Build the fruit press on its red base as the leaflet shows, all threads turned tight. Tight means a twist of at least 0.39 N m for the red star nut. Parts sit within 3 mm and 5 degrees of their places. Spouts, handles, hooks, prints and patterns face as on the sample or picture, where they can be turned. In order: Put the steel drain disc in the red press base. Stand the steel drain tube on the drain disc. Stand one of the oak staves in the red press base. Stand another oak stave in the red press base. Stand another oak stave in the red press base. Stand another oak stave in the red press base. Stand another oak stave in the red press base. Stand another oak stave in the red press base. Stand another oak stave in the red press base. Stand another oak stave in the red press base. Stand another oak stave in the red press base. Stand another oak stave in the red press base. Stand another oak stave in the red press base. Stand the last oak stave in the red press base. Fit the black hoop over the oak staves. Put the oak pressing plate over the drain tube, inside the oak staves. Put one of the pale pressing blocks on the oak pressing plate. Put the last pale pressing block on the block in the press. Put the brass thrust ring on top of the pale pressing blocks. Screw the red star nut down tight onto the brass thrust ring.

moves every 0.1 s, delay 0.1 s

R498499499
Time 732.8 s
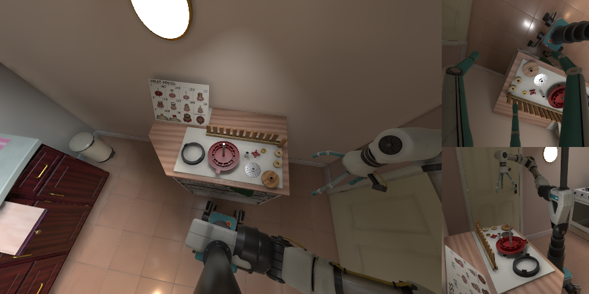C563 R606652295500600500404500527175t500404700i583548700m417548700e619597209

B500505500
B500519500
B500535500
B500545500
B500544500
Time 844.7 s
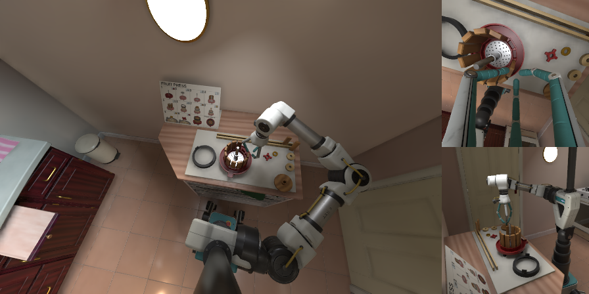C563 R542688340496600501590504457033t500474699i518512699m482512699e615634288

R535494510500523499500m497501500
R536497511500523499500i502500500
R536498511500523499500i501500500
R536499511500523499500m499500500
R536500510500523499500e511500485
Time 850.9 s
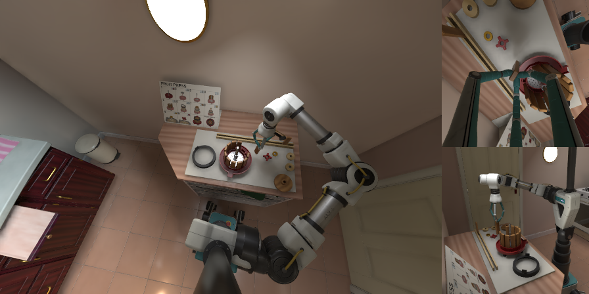C563 R546688350502600501404503472006t500487698i505506696m495506696e610628290

R460497492499508500500
R473498494
R485499497
hold
hold
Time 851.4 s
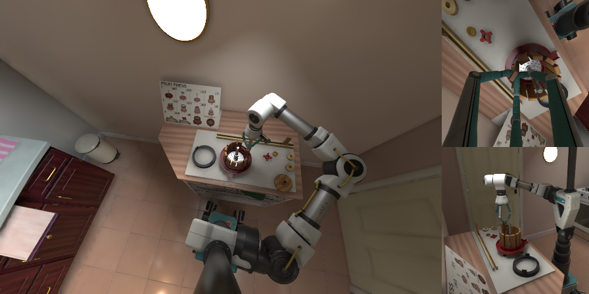C563 R536687347503600500402503479006t500487698i505506696m495506696e604626295

hold
R499498499
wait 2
R499503499501500499500
R498507498502500497500
R498512498
R497513498501499497500
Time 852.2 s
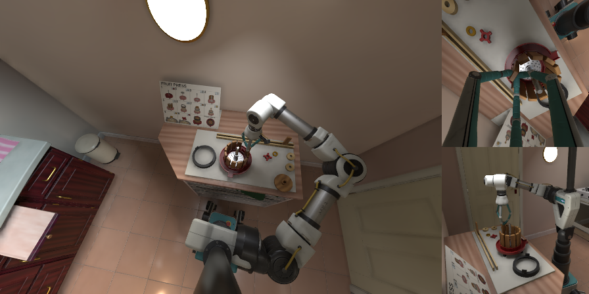C563 R535689347504600501402504479006t500487698i505506696m495506696e604627295

R498515499
R499516499
R499516499
R499514499
R499509499
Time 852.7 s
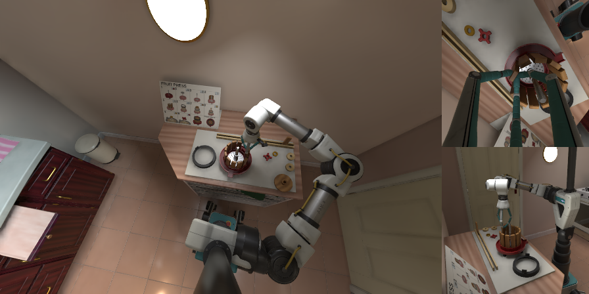C563 R535696347506600501403506478006t500487698i505506696m495506696e604630296

hold
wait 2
R498499500m511490495
R498500500t500510497i494493497m506493497
Rt500500499i505499501m495499501
R499498499t500494501i512503503m488503503
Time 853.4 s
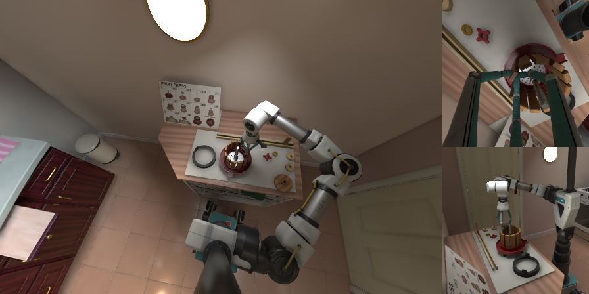C563 R535698347506600501403506478007t500486698i505506696m495506696e604630296

R499490499t500493501i514504503m486504503
R500480499i511504503m489504503
R507471502500495500500t500493501i508504501m492504501e503488493
R516469505500489500500t500493500i506503500m494503500e506488490
R529475509500483500500t500495500
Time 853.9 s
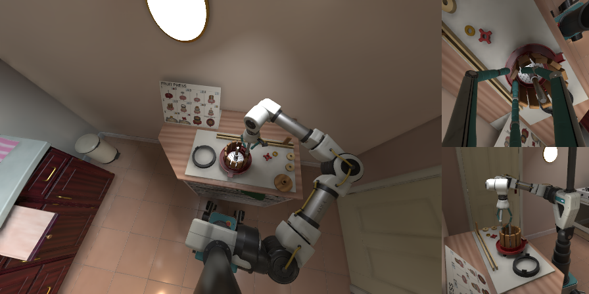C563 R537691348506600502403506476034t500477700i521512700m479512700e605627295

R539483513500479501500
R546491515500477501500m500501500
R549496516499476501500
R549499516499476500500
R548501516499476500500
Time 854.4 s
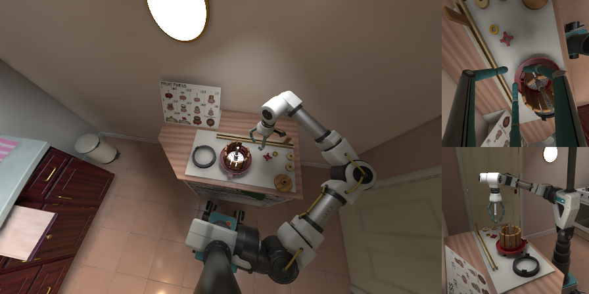C563 R555686354503600502416504447041t500473699i524513700m477514699e613629288

R548502516500477500500
R548503516500477500500
R548503516500477500500
R547503516499476500500
R547504516499476500500
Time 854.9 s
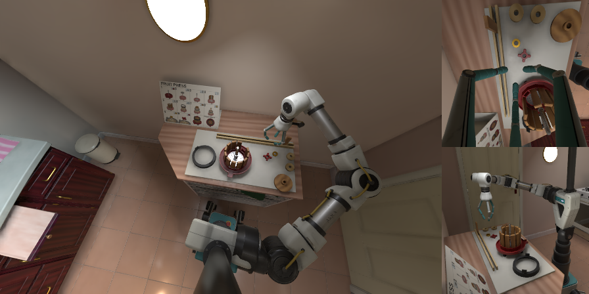C563 R576687361502600502439503421041t500473699i524513700m477514699e617633284

R547505516499476500500
R547507516500476500500
R547509516500477500500
R543513514500478500500
R538516513500481499500
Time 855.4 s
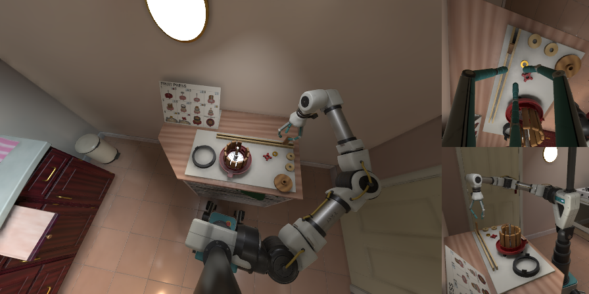C563 R596691369500600501470501405041t500473699i524513700m477514699e618636283

R527517509500487499500
R516514505500493499500
R506509501
hold
hold
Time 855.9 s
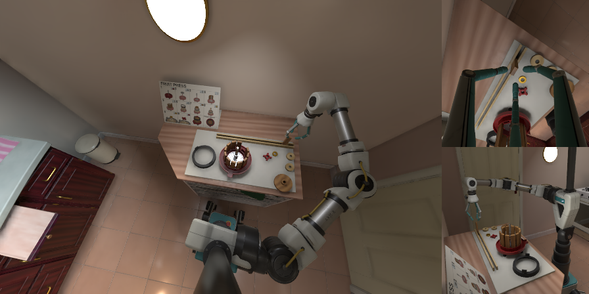C563 R606697372500600500485500401041t500473699i524513700m477514699e618639284

hold
hold
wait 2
R497507499
R496515500500501500500
R496521499
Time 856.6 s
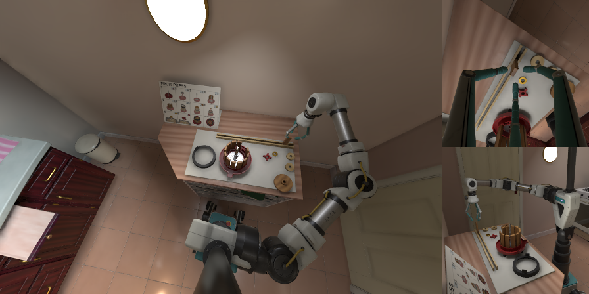C563 R606700372501600500484500401041t500473699i524513700m477514699e619640284

R497520499t500502500i497499500m502498500
R497515499t500508500i492496500m507496500
R498509499t500512500i489494500m510494500
Rt500512500i489494500m510494500
Rt500501500i498499500m502499500
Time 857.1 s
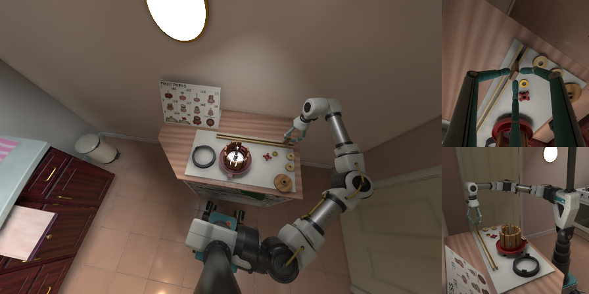C563 R605706372500600500484500401019t500485699i513508700m486508700e619643284

Rt500505498i492495497m507496497
Rt500512496i486491494m514491494
Rt500518494i479487491m521488491
Rt500517494i485489493m515489494
Rt500518493i490488494m510489495
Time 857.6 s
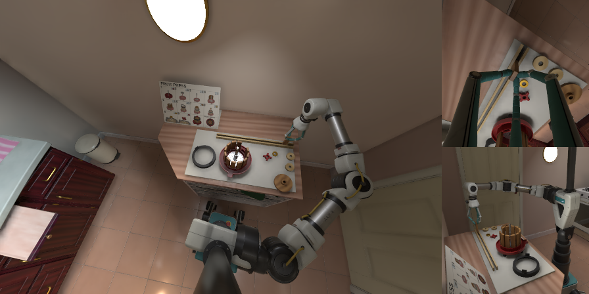C563 R605706372500600500484500401006t500486698i505506697m495506697e619643284

R498497499t500518494i490488495m508489496
R499490499t500516495i491487495m508488496
R498481499e497490502
R496471499500501500500t500517494i491486494m508487495
R491465497500504500500
R477466494500508500500i492486495m507487495
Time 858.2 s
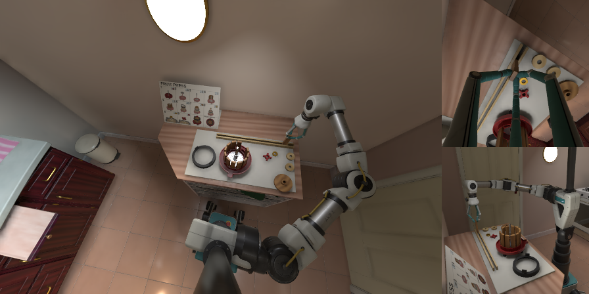C563 R604698372500600500482500402006t500486699i505505697m495505697e618639284

R460471490500512500500
R445479487500515500500
R439485486501517500500i493486495m506487496
R437490485501517500500
R437493485500517500500
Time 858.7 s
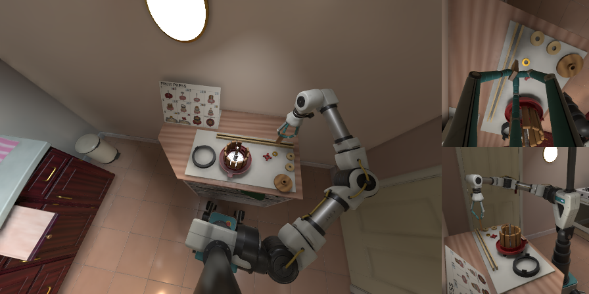C563 R583690367501600501462501408006t500485699i505505697m495505697e616634285

R436494484500517500500i494486495m505487496
R436496485500518500500e487493512
R436496484500518500500t500519493i495485495m504487496
R436497484500518500500
R437497485500517500500
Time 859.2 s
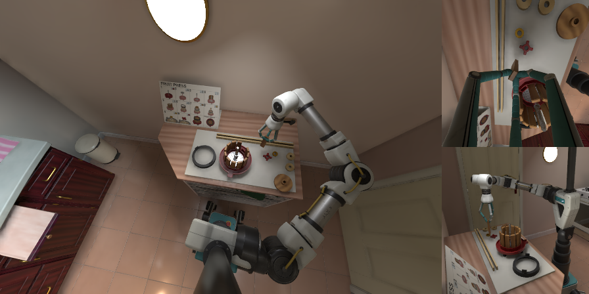C563 R557688360502600501439502421006t500485699i505504697m495504697e610631291

R438497486500516500500i496485496m503486497
R444496487500513500500
R453497488500509500500
R465497491500505500500
R476498493
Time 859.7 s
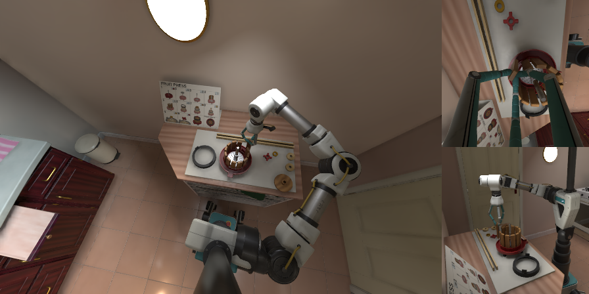C563 R535687355503600501426503433006t500485699i505504698m495504698e601628298

R487498496
R494499498500500501500
R498499499
hold
hold
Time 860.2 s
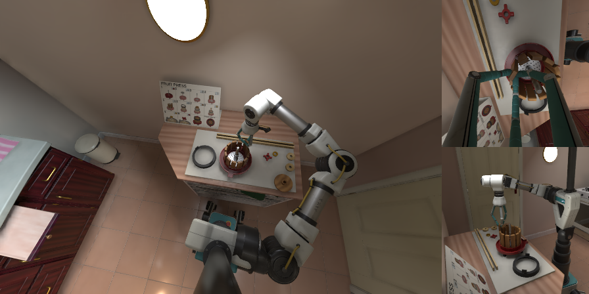C563 R532687354502600501426502433006t500485699i505504698m495504698e600628299

hold
hold
R498503498501500500500
R497507498502500501500
R497511497
R498512498
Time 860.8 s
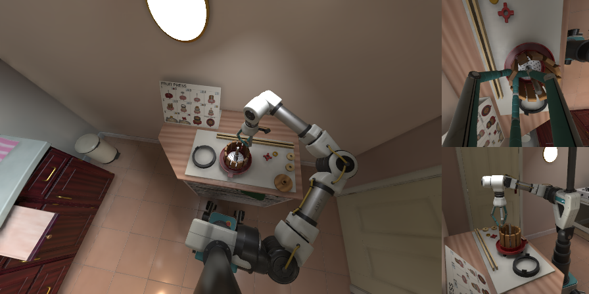C563 R531689354501600503426502433006t500485699i505504698m495504698e601629299

R498514498
R498515499
R499515499
R499513500
R499508499501501500500
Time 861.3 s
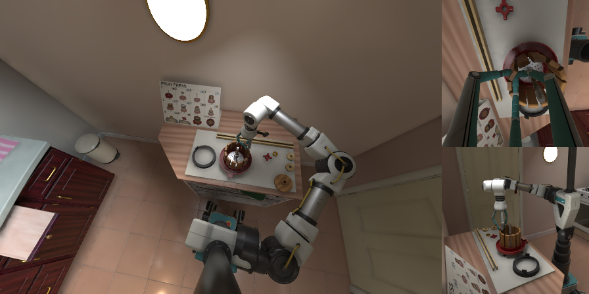C563 R531696354501600503426502433006t500485699i505504698m495504698e602633299

R499504499
Rt500521492i496486496m502487496
hold
hold
Rt500516494i496492497m503492497
R498499499t500505498i499496499m501497499
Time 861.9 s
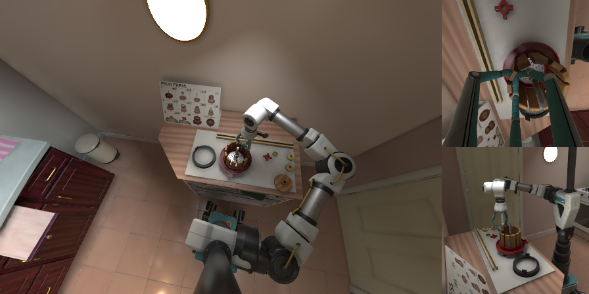C563 R531697354500600504425503434006t500485699i505504698m495504697e602633299

Rt500499500i501500500m499500500
R498498500t500498500m499500500
R499491500t500499500i502501500m498501500
R499481499i501500500m499500500
R497468499t500498500i504501500m497501500
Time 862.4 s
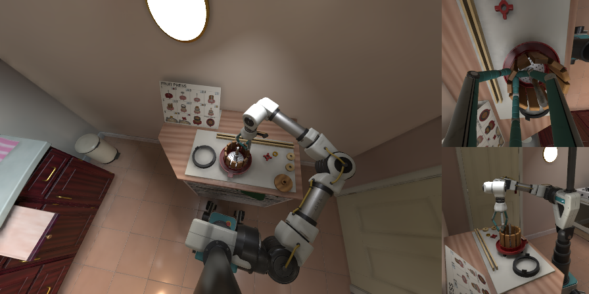C563 R531696354500600504425503434011t500482699i506505698m493505697e602632299

R493459498t500490500i512506501m489506501
R481454499499499500500t500485500i518509501m483509501e482474504
R466456498t500483500i520511501m480511501e472474510
R450468497t500483500i518510501m481510501
R440482496t500483500i517510500m483509501
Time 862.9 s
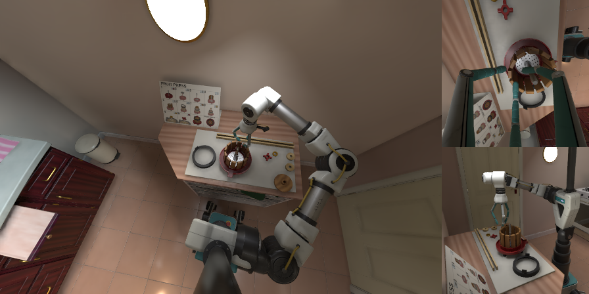C563 R524679354500600503426502433052t500464699i527516699m474516699e593622302

R436497496499500500500t500483500i516509500m484509500
R435506497t500483500i516509500m484509500
R435513496t500483500i516509500m484509500
R436517496t500483500i516509500m484509500
R438522496500500500500t500483500i515509500m485509500
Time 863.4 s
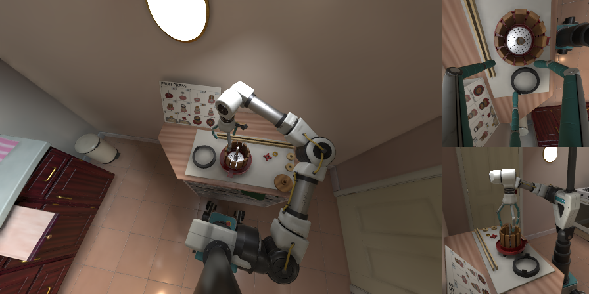C563 R498680352500600502426501433110t500436699i552530699m448530699e573621311

R441528496t500483500i515509500m485509500
R447536496499499501500t500483500i515509500m485509500
R453543497t500483500i515508500m485509500
R463551498t500488500i514508500m486508500
R472555498500500500500
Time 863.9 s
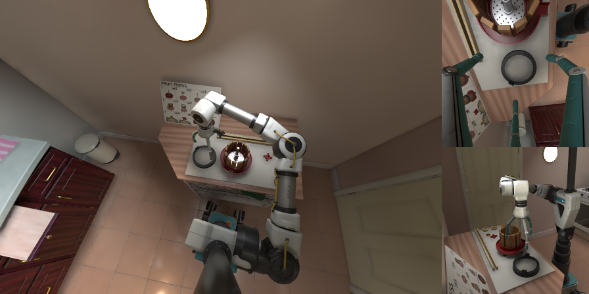C563 R475694351500600500426500433168t500407699i577545700m423545699e556629317

R481553498t500498500
R489546498500500500500
R494535498
R498524499
R499512499
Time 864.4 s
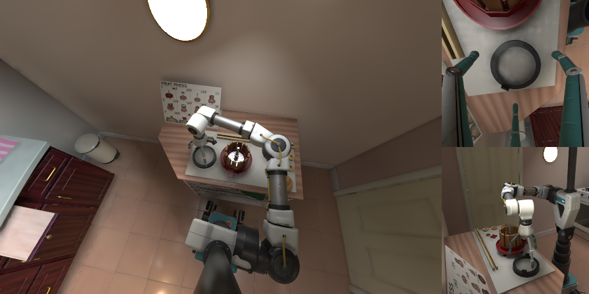C563 R469715350500600500426500432175t500404699i584548700m416548700e552638319

R499505499
hold
hold
hold
hold
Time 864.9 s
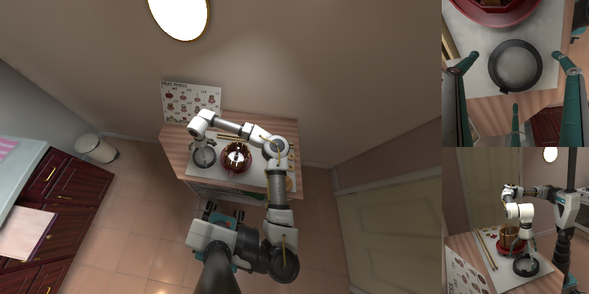C563 R469717350500600500426500432175t500404699i584548700m416548700e552639319

hold
hold
hold
hold
R499505500
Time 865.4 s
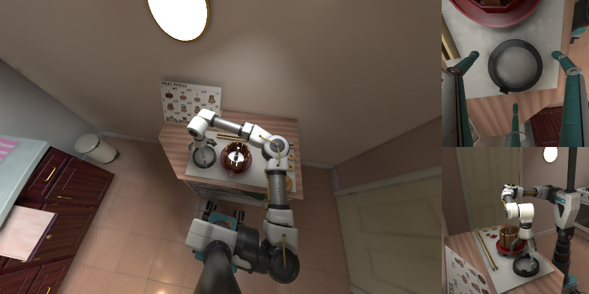C563 R469717350500600500426500432175t500404699i584548700m416548700e552639319

R499512500
R499520500
R498523500500501500500
R498522499
R499519499t500503500i497498500m503498500
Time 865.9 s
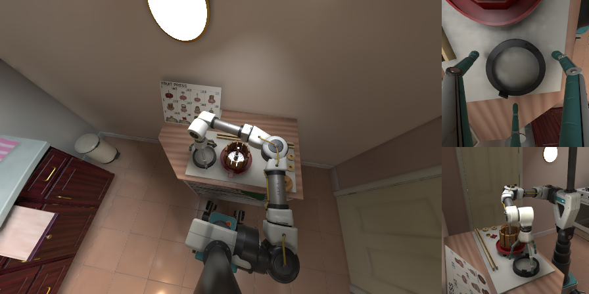C563 R469723350500600500426500433175t500404699i584548700m416548700e552643320

R499513499t500509500i493496500m507496500
R499507499t500512500i490494500m510494500
R499503499t500512500i491494500m510494500
Rt500512500i491494500m510494500
Rt500501500i499500500m501500500
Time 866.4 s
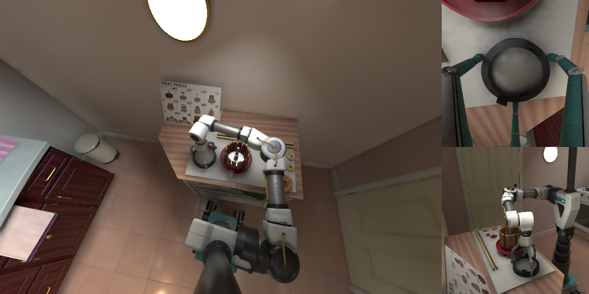C563 R469728350500600500426500433156t500416699i573542700m427542699e552645320

Rt500509502i488493503m512493503
Rt500518504i475486505m524485505
Rt500525503i467481504m533480504
hold
R499498500
R499490499500499500500m533480504
R499478499500498500500
R500459499500495500500
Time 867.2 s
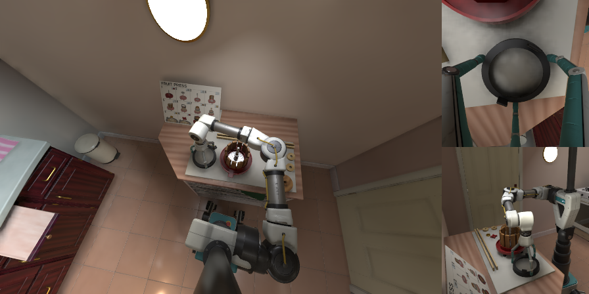C563 R469726350500600500426500432152t500419700i572542700m428542700e552644320

R502445499500493500500
R507435499500491500500
R510432498500490500500
R516431497500490500500
R522434496500490500500
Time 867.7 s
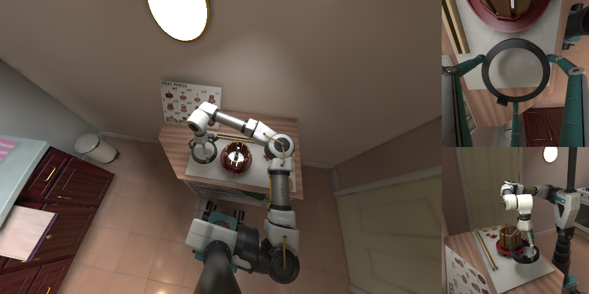C563 R472700350500600500435500424152t500419700i572542700m428542700e555631317

R531438495500490500500
R540445494500490500500
R549454493500490500500
R557464491500490499500
R562473490500490499500
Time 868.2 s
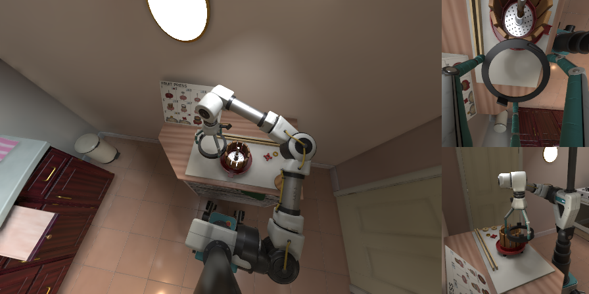C563 R490677348499600500448500415152t500419700i572542700m428542700e571621311

R565480490500490499500
R564493491499490500500
R561508492499491499500i467482503m533481503
R546525494499491499500
R530535495500492499500
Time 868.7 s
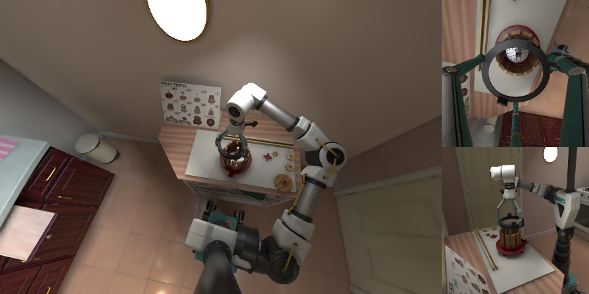C563 R516676345500600500460500408152t500419700i572542700m428542700e592624303

R513534497
R504525498
R500513499
hold
hold
